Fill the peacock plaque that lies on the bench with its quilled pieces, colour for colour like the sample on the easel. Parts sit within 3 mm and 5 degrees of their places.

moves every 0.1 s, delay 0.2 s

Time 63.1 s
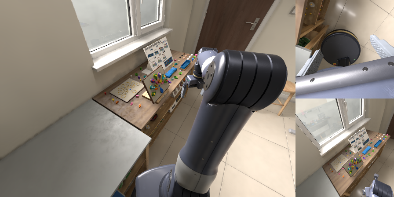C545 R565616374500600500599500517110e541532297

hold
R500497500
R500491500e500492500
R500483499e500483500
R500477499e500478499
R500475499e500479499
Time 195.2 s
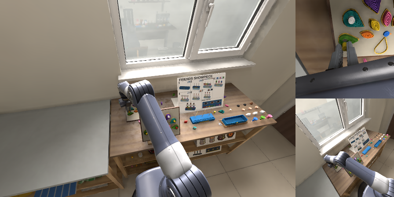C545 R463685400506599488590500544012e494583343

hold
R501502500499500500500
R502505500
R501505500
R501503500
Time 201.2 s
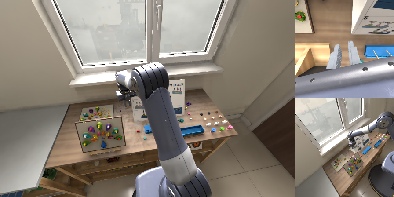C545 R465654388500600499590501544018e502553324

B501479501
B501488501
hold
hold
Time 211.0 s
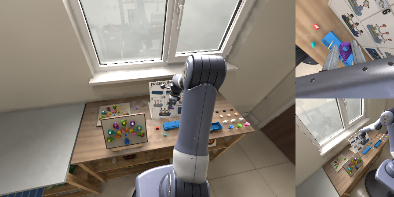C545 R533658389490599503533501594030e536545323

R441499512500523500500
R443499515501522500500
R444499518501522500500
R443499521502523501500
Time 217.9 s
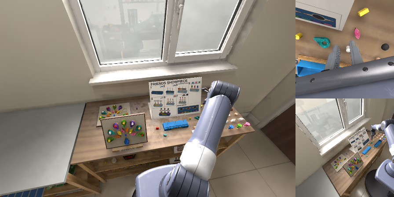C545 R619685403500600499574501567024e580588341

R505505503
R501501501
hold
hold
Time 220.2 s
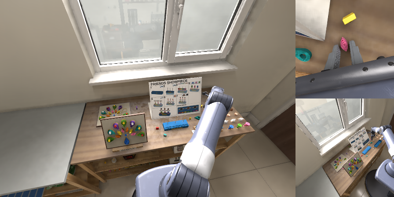C545 R624696406500600500575500566017e582599344

R500499499500500500495
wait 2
R499492499
R498482499
R495466499500498500500
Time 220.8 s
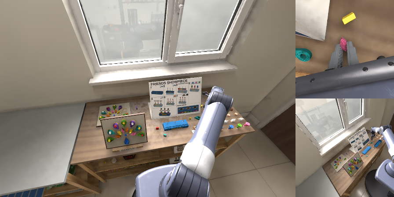C545 R624696406500600500575501566013e582598343

R488454498500496500500
R473454495500492500500
R457461493500488500500
R446476492500484500500
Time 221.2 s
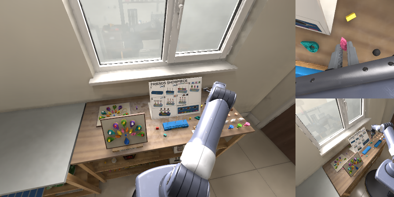C545 R620681406500600500572500569013e577583341

R439488491500482500500
R436496490499482500500
R438498490499482500500
R438499491500481501500
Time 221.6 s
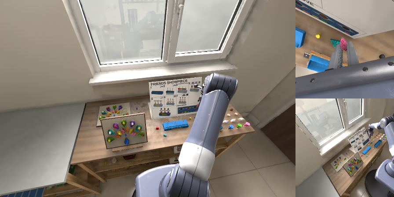C545 R596672403501600500553499585013e563566338

R438500491500481501500
R437500490500482500500
R437499490500482500500
R438499491500482501500
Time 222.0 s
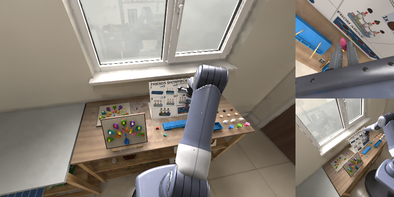C545 R568672399501600500527500596013e549558336

R437499491500481501500
R439500491500482501500
R437499491500482501500
R437499492500483500500
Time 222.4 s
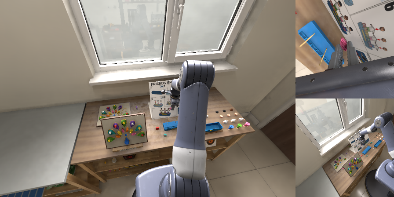C545 R541672395500600500499500600013e535554334

R438499493500485500500
R437500496500486501500
R439500498500488501500
R438499500500490501500
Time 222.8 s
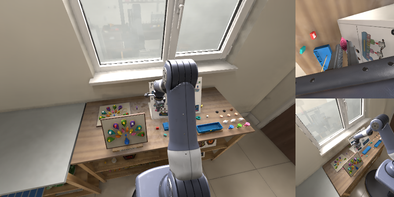C545 R513672392501600500475500597013e521554332

R438499502500491500500
R438499505500494500500
R438500507500496501500
R438501509
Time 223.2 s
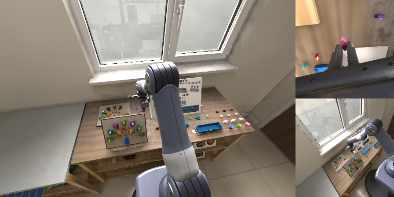C545 R486672393501600500460501592013e507559333

R439504510
R443514510
R452524509
R468531506
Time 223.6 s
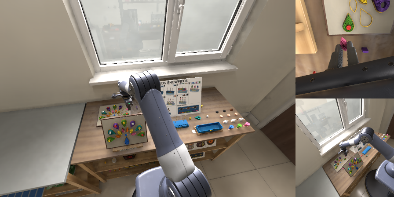C545 R459674397501600500458501591013e493572336

R484531503
R494523501
R499512500
R501504500
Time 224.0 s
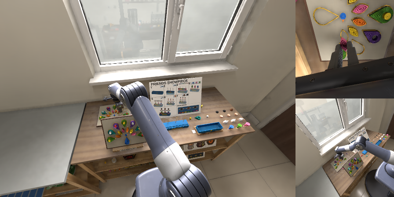C545 R446687400500600500458501591013e486584340

hold
R502499500
hold
hold
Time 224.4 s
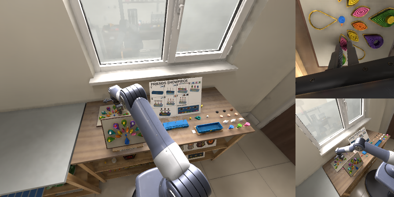C545 R446689400500600500458500591013e486585340

hold
R502499499
hold
hold
hold
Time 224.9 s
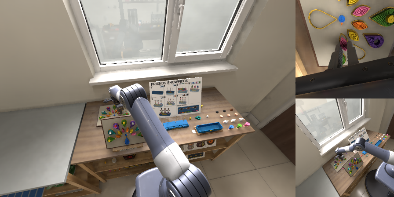C545 R446689400500600500458500591013e486585340

R501502499
R501506498
R501507498
R501505499
R501503500
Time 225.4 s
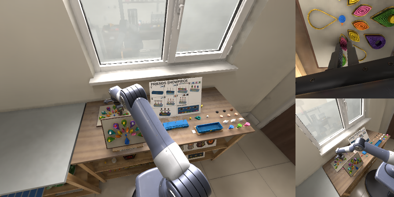C545 R446691399500600500458500591013e486586340

R501502500
R501501499
hold
hold
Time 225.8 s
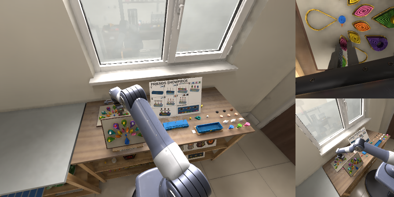C545 R446693400500600500458500591013e486587341

R501500499500500500514
R501500500500500500506
hold
hold
R501496499
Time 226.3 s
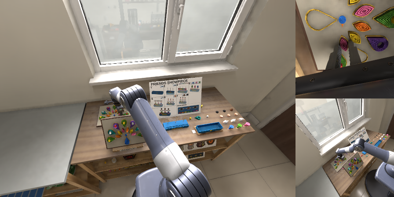C545 R446693400500600500458500591020e486587341

R501491499
R504488498500501500500
R511489498
R522488497500504500500
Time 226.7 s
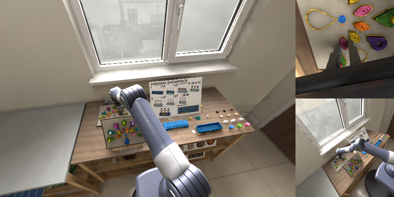C545 R446691399500600500458500591019e486585340

R534484494499509500500
R544479491498517500521
R552476489496525499500
R555475488495532498500
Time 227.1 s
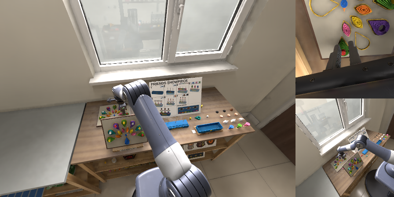C545 R458685398500600499468501595019e494574339

R558474488495538498500
R558475488495542498500
R555477489495544497500
R556478491495545497500
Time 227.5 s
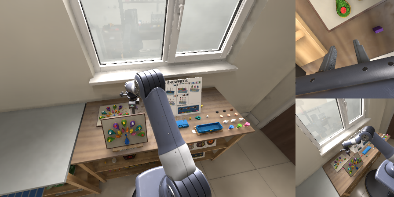C545 R481674393500600492519507598040e508561335

R557480492495544497500
R558483494495544498500
R558485496495544499500
R561488498495543499500
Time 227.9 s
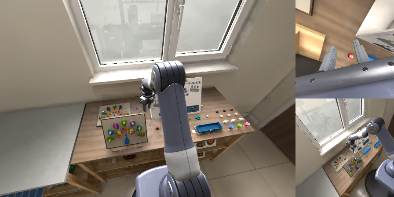C545 R506665389496599486576512563040e523553332

R561491500495542499500
R561494501495542499500
R561496503496543498500
R561500503496543496500
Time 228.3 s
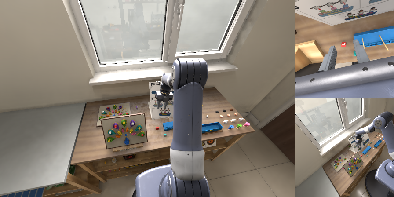C545 R532661389487598484599513502040e538551331

R562503503496543494500
R561505504498543492500
R561507504499544491500
R558511503499541491500
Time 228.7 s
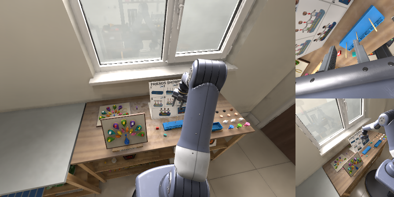C545 R559661390484598488580506440040e551554331

R554515503500538491500
R548519502502533492500
R542522501502527493500
R536526500502522494500
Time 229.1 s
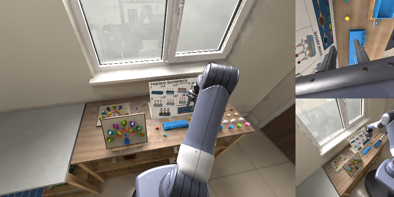C545 R584667392492600495530498405040e562559332

R531530500502517495500
R526532500502512496500
R521532499501508498500
R513524499501504499500
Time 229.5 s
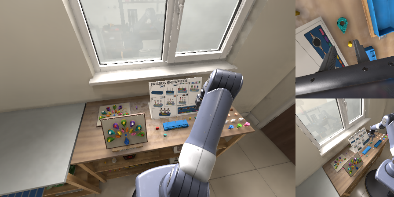C545 R599679392498600499499499400040e570568336

R506515499
R502507499
R501502499
hold
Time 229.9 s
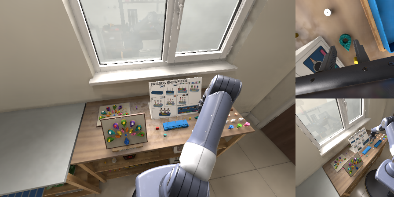C545 R604689392500600500494500400040e573573338

hold
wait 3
R498499499
hold
hold
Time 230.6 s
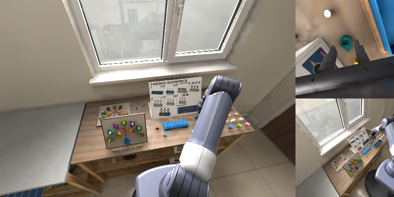C545 R604689392500600500494500400040e573573338

hold
R500505499
R500510499500501500500
R500513499
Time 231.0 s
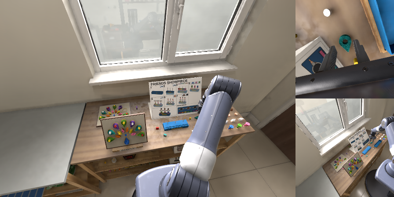C545 R604689392500600500494500400040e573574338

R500513498500501500500
R500510498
R500505499
R499502499
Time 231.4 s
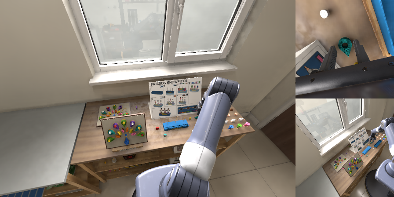C545 R604695391500600499493499400040e574577339

hold
hold
R500499499500501500485
hold
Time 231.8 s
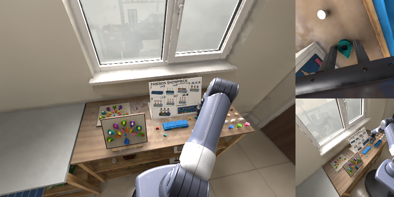C545 R604696391500600500492500400040e574577340

hold
hold
hold
R500500500501500500493
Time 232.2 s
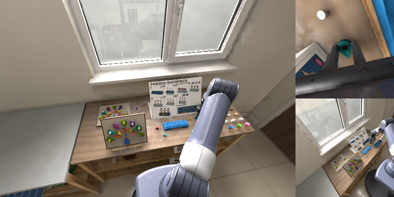C545 R604696391500600500492500400030e574577340

hold
R500500499500500500504
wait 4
R499494499
R499489499
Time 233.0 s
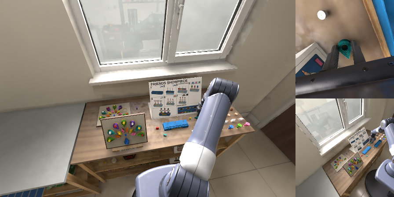C545 R604696391500600500492500400030e574577339

R497485500500499500500
R491482502500498500500
R477476505499496501500
R461472508498493502500
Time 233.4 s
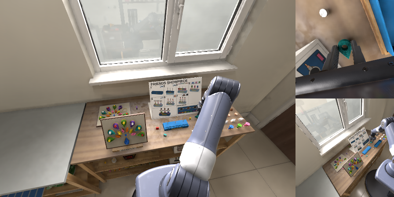C545 R602690392500600500493500400030e572573338

R450473509497490502500
R443474509497489502500
R440476507497488503500
R439479504497487503500
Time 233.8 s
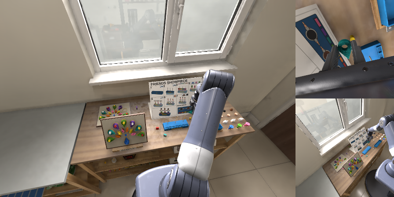C545 R582679396497600496507496400030e560565338

R438480501497487502500
R439481498497486501500
R439484494497486501500
R438486491497485501500
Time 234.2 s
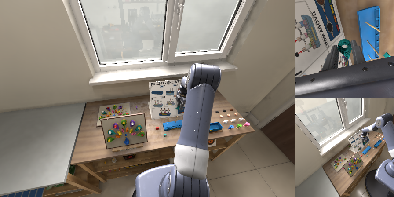C545 R555670397496600491527492404030e545559337

R439489489498486501500
R438492489500487500500
R438498490501488500500
R437504493502489501500
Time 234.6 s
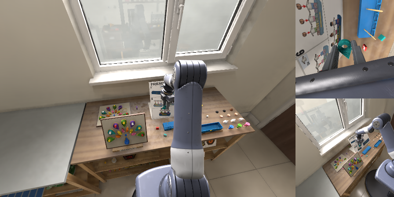C545 R528665393499599488547490412030e531554334

R436509498503491501500
R438513502504493501500
R440517508504495501500
R442519513505496501500
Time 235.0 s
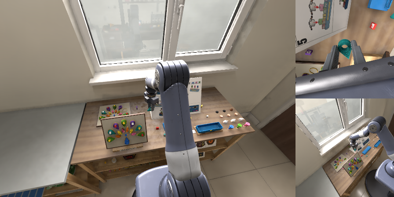C545 R500669392500600492559493420030e516556334

R442522517505497501500
R444523519504498501500
R445524523503498501500
R448523524
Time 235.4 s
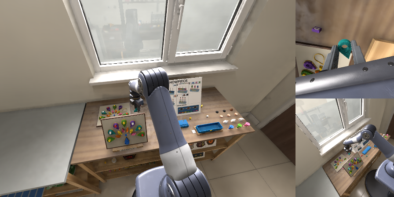C545 R475678399500600497563498422030e502568339

R458519521
R468515518501500501500
R481509512
R491505506
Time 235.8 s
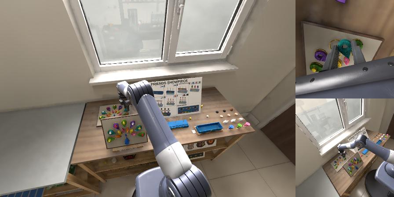C545 R455687408500600499564499423030e492587344

R496501503
R500500501501500500500
hold
hold
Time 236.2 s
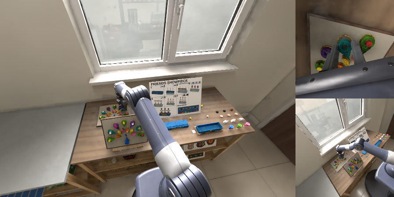C545 R452689410500600500564500423030e490591345

hold
hold
hold
R502499500
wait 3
